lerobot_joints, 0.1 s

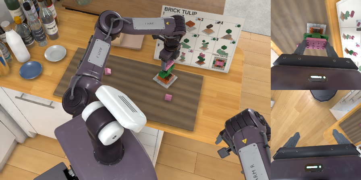R joints -23 146 46 119 -66 46 163, 407 -175 323, 0 0 -100, 0 100 0, 110. L joints 112 41 -129 72 -72 23 45, 574 355 144, -1 1 -100, 96 27 0, 62. Torso joints 830. Base. Camera -20 -232 1176, 30 45 -84, 83 -56 0
{"right_j1.pos": -22.9, "right_j2.pos": 145.9, "right_j3.pos": 45.9, "right_j4.pos": 118.9, "right_j5.pos": -66.2, "right_j6.pos": 45.6, "right_j7.pos": 163.0, "right_grip.pos": 100, "left_j1.pos": 112.1, "left_j2.pos": 41.1, "left_j3.pos": -129.3, "left_j4.pos": 71.9, "left_j5.pos": -72.1, "left_j6.pos": 22.8, "left_j7.pos": 44.5, "left_grip.pos": 57, "t1.pos": 830.1, "forward.pos": 0.0, "left.pos": 0.0, "turn_left.pos": 0.0}

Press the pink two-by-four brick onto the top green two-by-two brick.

{"right_j1.pos": -23.0, "right_j2.pos": 146.0, "right_j3.pos": 45.9, "right_j4.pos": 118.8, "right_j5.pos": -66.2, "right_j6.pos": 45.6, "right_j7.pos": 163.0, "right_grip.pos": 100, "left_j1.pos": 111.5, "left_j2.pos": 41.2, "left_j3.pos": -129.3, "left_j4.pos": 71.8, "left_j5.pos": -71.6, "left_j6.pos": 22.6, "left_j7.pos": 44.5, "left_grip.pos": 47, "t1.pos": 830.0, "forward.pos": 0.0, "left.pos": 0.0, "turn_left.pos": 0.0}
